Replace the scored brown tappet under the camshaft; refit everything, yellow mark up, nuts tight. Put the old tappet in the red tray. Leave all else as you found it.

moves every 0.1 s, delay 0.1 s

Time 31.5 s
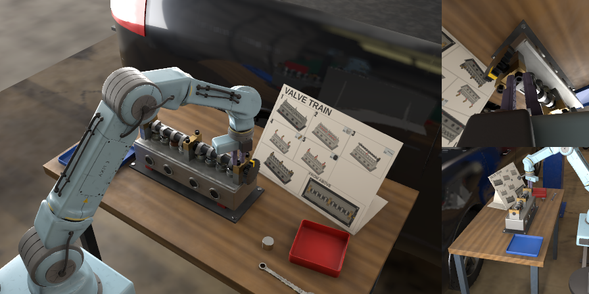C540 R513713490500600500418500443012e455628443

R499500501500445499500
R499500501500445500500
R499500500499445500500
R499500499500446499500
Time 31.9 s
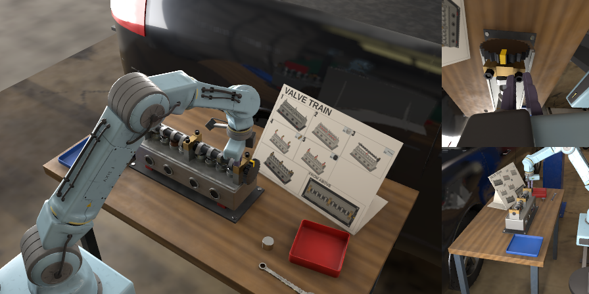C540 R511713490499600500487500401012e459628438

R499500499500445499500
R499500499499445500500
R499500498499445500500e510503487
R499500498500445499500
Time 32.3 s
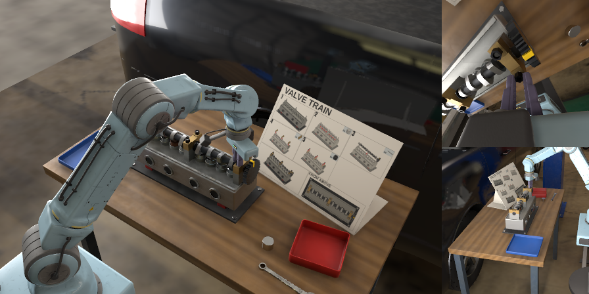C540 R510713490499600500565500424012e463629433

R500500497500445500500
R500500497500445500500
R501500497500446500500
R501500497500448500500
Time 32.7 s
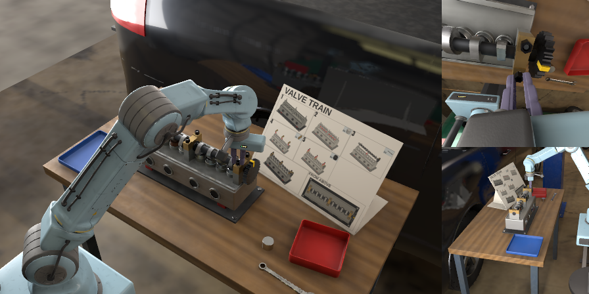C540 R510713489500600500600500496012e466630428

R502500497500448500500e510505487
R502500497500447500500
R503500497500447500500
R503500497500450500500
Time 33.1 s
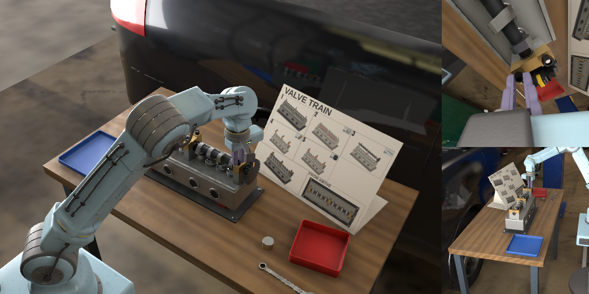C540 R510713488500600500580500561012e469632424

R503500498500465500500
R502500499500486500500
R501500499
hold
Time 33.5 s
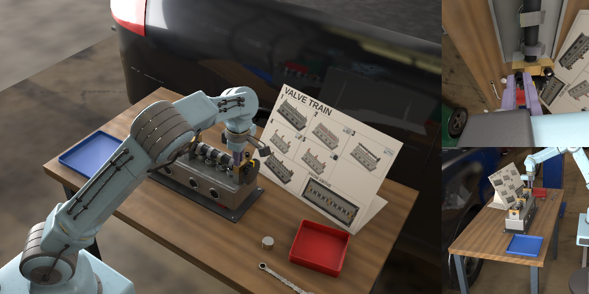C540 R511713487500600500548500588012e472633422

R501500499500501500510
R501500499500501500509
hold
hold
hold
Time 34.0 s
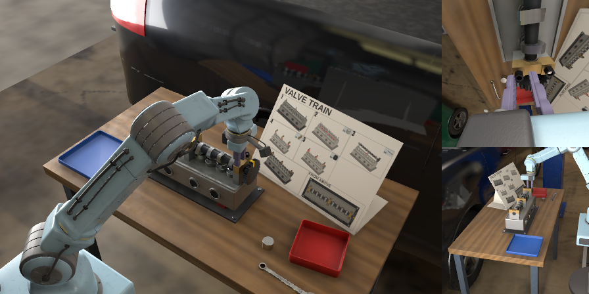C540 R511713487500600500549500587021e472633421

R498500499500505500500
R497500498500512500500
R496500499500526500500e496496502
R496500502500542500500e494496506
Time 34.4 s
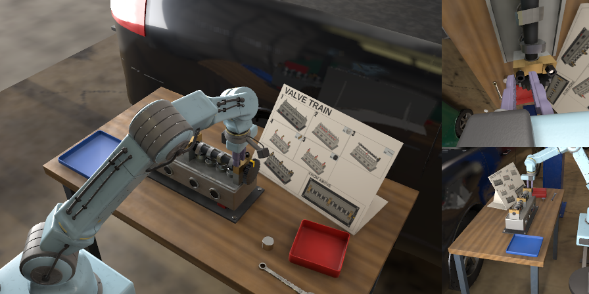C540 R510713487500600500560500580021e470632422

R497500504500551500500
R498499505500553500500
R499500505500553500500
R500500505500553499500
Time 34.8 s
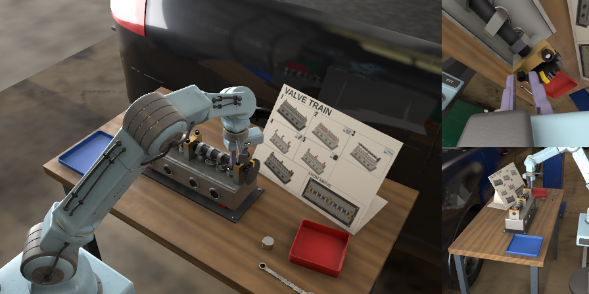C540 R509713488500600500599500517021e466630427

R501500504500553499500
R501500504501554500500e494498511
R503500504501555500500e495499510
R504500504500556500500e494500512
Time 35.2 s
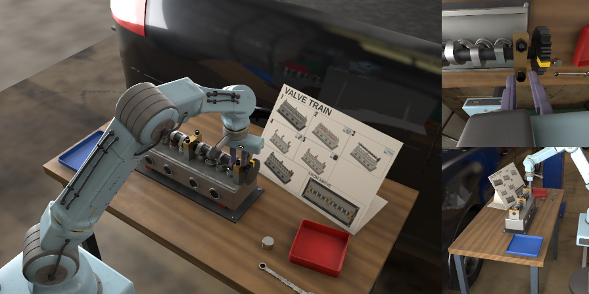C540 R509713490500600500586500449021e463629431

R504500504500556500500
R504500502500555500500
R504500500500555500500
R505500500500555500500
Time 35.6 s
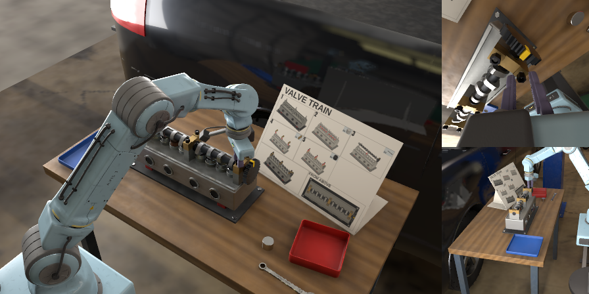C540 R511713491500600500509500400021e460628438

R505500499500555500500
R504501498500555500500
R504500497501556500500e495500507
R503500496501555500500e495499506
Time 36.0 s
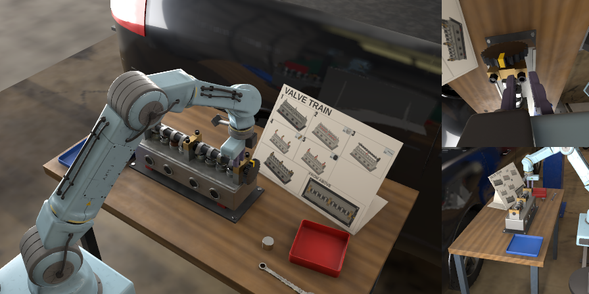C540 R513713491500600500432500427021e457628442

R502500495500554500500e493499509
R501501496500555500500e491499510
R501501495500555500500e491499509
R500500495500555500500
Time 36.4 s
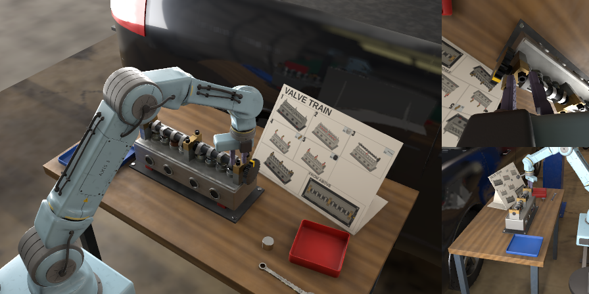C540 R514714489500600500400500502021e453628446

R498500496500555500500
R496500496500556499500
R496500497500546499500
R497500500501529500500
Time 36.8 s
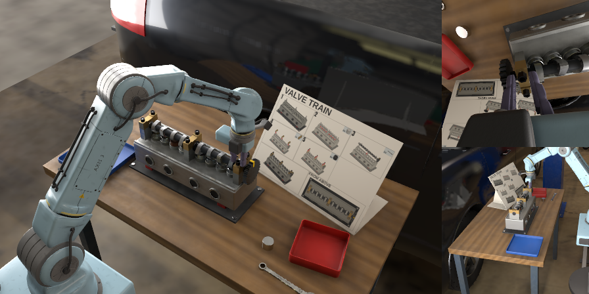C540 R513713487500600499433501574021e448627451

R498500502500514500500
R499500501500505500500
R499500501500501500500
hold
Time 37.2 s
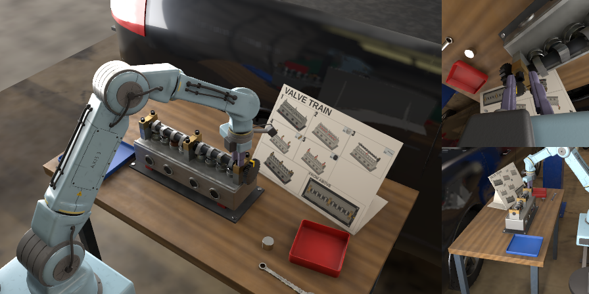C540 R512713487500600500449500586021e447628452

hold
hold
R500500500500500500479
hold
hold
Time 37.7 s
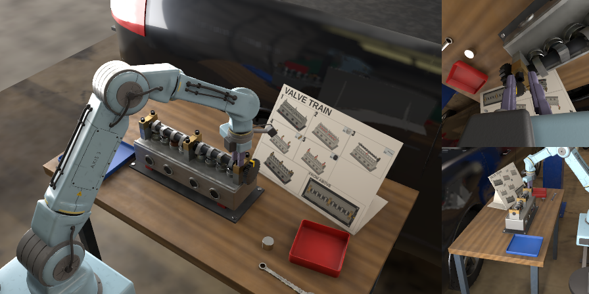C540 R512713487500600500449500586013e447628452

hold
hold
hold
R501500499500496500500
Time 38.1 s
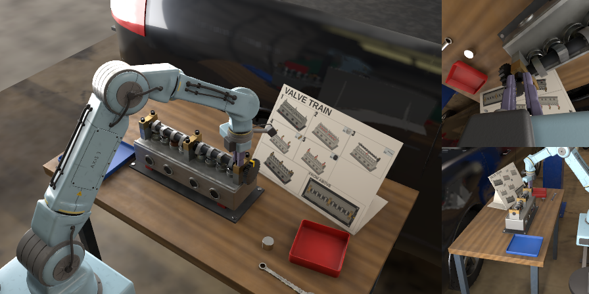C540 R512713488500600500449500586012e447628452

R502500500500476500500
R502500500500456500500e510499487
R502500501500446500500
R502500501499444500500
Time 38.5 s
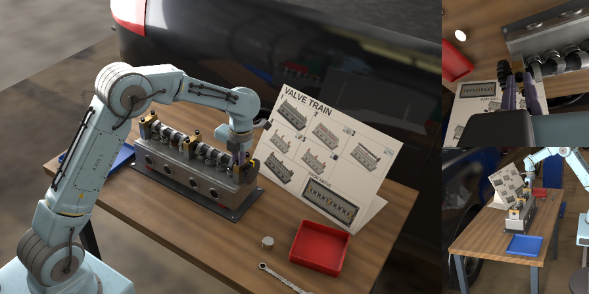C540 R513713488500600500417500556012e449627450

R502500502499444500500
R501500502499444500500
R501499502499443500500
R500499501500444500500e511500487
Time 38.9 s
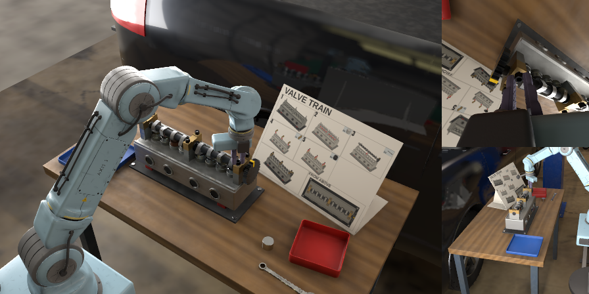C540 R513713489500600500406500465012e454628444

R500499501500444500500
R499499501499444500500
R499499501499444499500
R499499500500444499500
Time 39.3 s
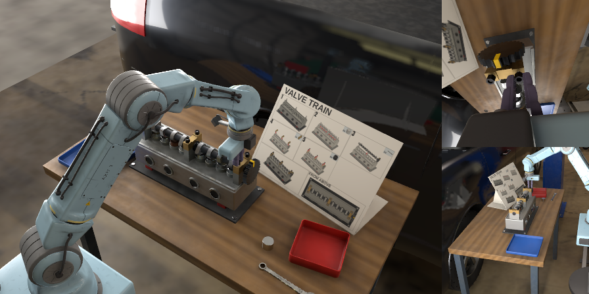C540 R512713490500600500455500411012e457628440

R499499499500444500500e510502487
R499499499499443500500
R499499498500444499500
R499499498500444499500
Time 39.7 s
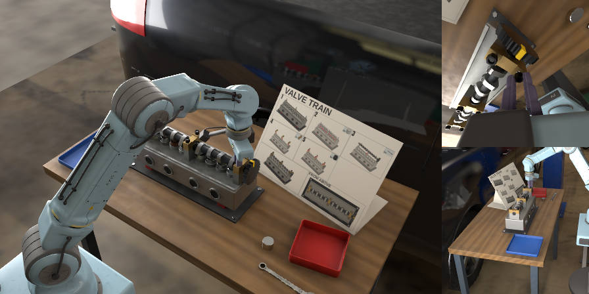C540 R511713490499600500536500407012e461628435

R499499498500445499500
R500499497500446500500e510503487
R500499497499447500500
R501499497500447499500
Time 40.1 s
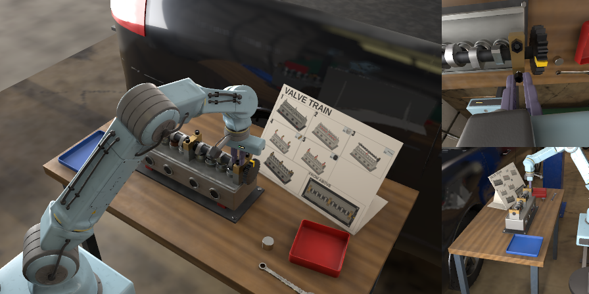C540 R510713489499600500593501463012e464629430

R501499497500447500500
R502498497500446500500e510505487
R502498497500447500500
R502498498500447500500
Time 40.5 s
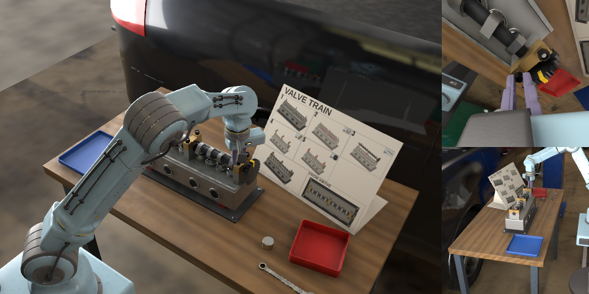C540 R510713488500600500587500550012e469631424

R502499498500447500500
R503500498500449500500e511508489
R502498499500459500500
R501495500500479500500
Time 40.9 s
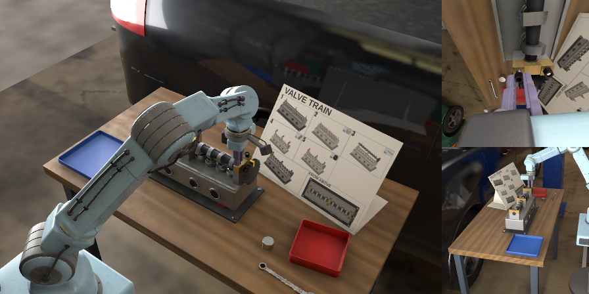C540 R511712487500600500537500593012e472633421

R500494500
R500496500
R500499500500500501500
hold
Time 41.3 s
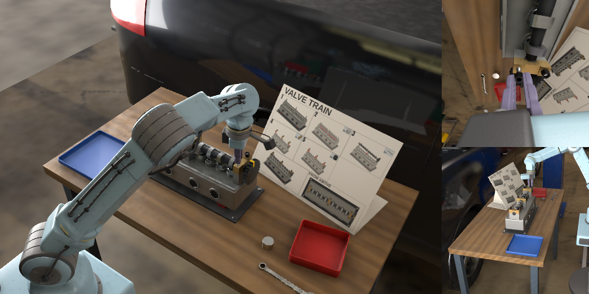C540 R511710487500600500527500596012e472634420

hold
R495486503500506500500
R488474508500512500500
R471478518500516499500
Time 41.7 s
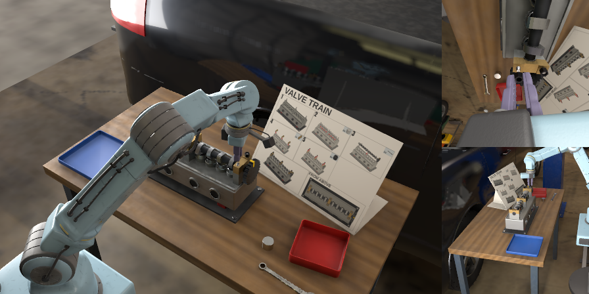C540 R509705489500600500535500594012e469631421

R457492528500518500500
R449499534500519500500
R449501534500519500500e484493522
R449502534500519500500e485496523
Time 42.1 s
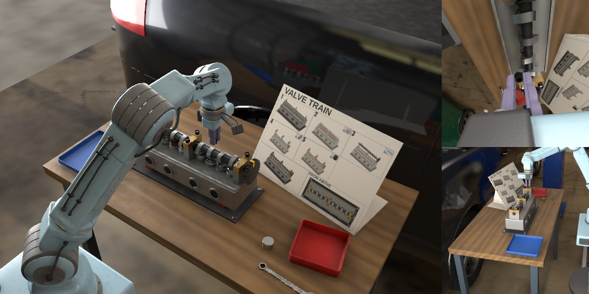C540 R488703502500600500560500580012e461626430

R449503534500519500500e484497524
R448502534501519500500
R449501534501519500500
R450502534500519500500
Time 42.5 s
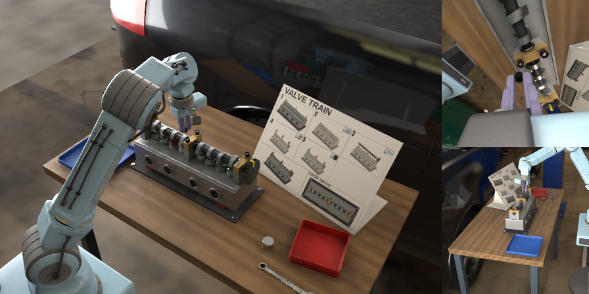C540 R469704515500600500578500563012e455626438

R449502535500519500500
R449502534500519500500
R449502533501519500500
R450502534501519500500e481510531
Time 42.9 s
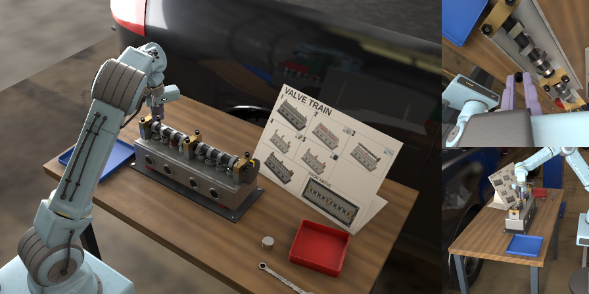C540 R447705530500600500592500538012e447627451

R450503535500519500500e480513533
R451509534500521500500e478515535
R452516533500522500500
R458527529501524500500
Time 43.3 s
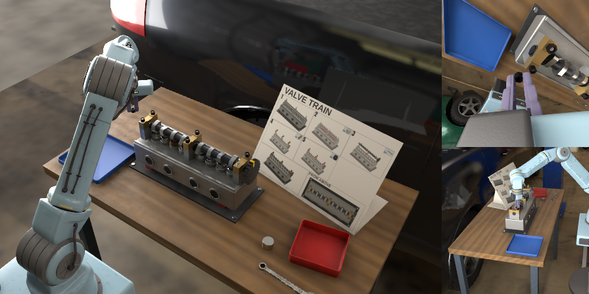C540 R423709547500600499600500504012e435634470

R464538525501525500500
R474548518501524500500
R483555513500524501500
R493559507500522501500
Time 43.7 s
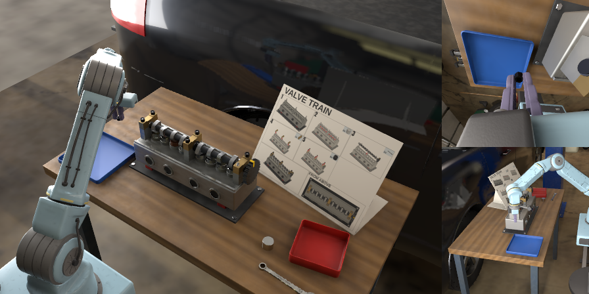C540 R411726555500600500596500472012e429642480

R499558502501520500500e501526519
R500552500501517500500
R501545500500514500500
R500532501500508500500
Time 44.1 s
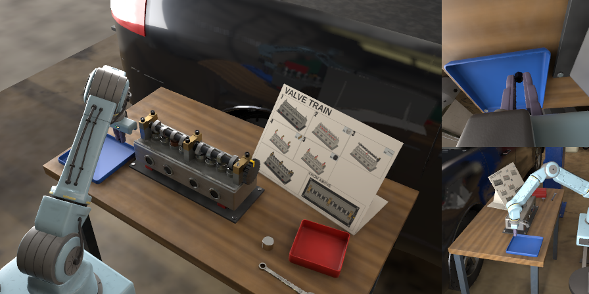C540 R410752556500600500583500444012e428655491

R500521500
R501510499
hold
R500501500
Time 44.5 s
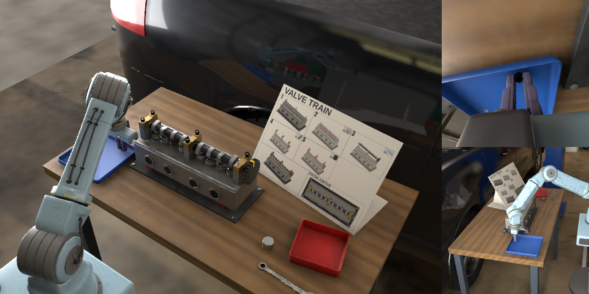C540 R410757556500600500582500442012e428658492

hold
R500501500500500500510
hold
hold
hold
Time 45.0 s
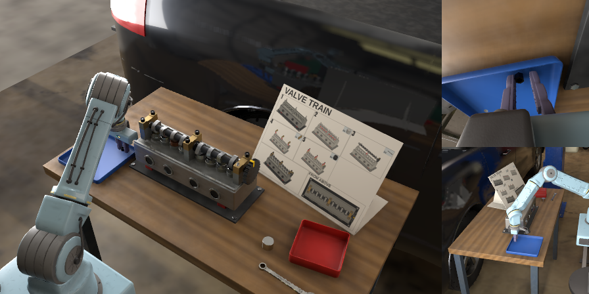C540 R410757556500600500582500442022e428658492

R500499500
R500493501
R499484501500502500500
R499467502500512500500
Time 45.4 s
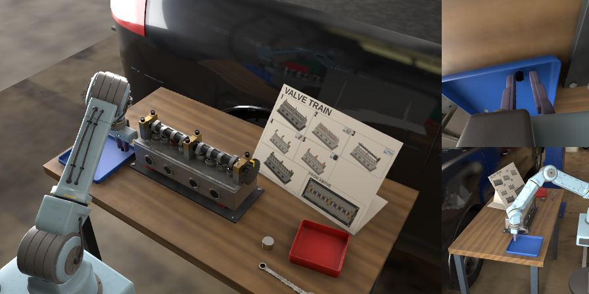C540 R410755557500600500582500442022e428658492

R501452502500523500500
R503441501500530500500
R506438500500534500500e492471481
R513439496500538500500e496472479
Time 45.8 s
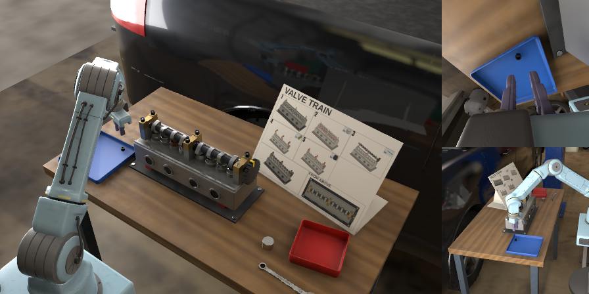C540 R411734557500600500556500417022e424648486

R523444491500540500500
R535452485500542500500
R546462478500543500500
R555476473500541501500
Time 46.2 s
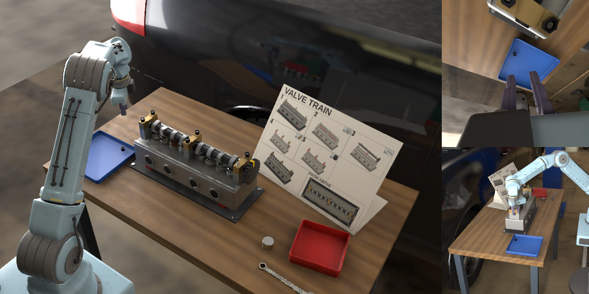C540 R423711552501600500497500400022e423635476

R558487470500538501500
R558494470500534500500
R559497469500533500500
R559499469500532500500e518494483
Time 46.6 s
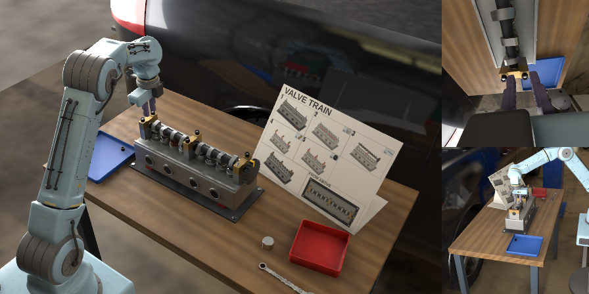C540 R448705539500600500444500417022e428628465

R559499468500533500500e519496484
R558498468500532500500
R558498468500532500500
R558499468500533500500
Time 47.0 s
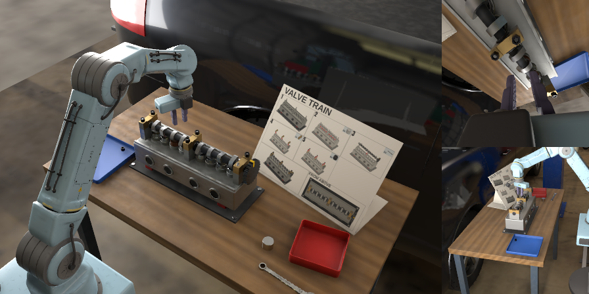C540 R477704523500600500409500459022e438626457

R557499468500533500500
R556498467500532500500
R556499467500532500500
R556499467500533500500
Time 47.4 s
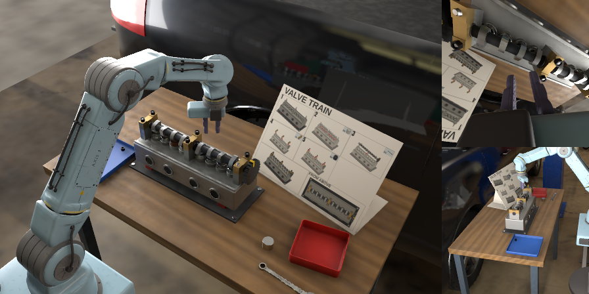C540 R498704511500600500400500502022e443627455

R553501469499532499500e525512496
R542513475500532499500
R528526483500530500500
R514525491500519500500
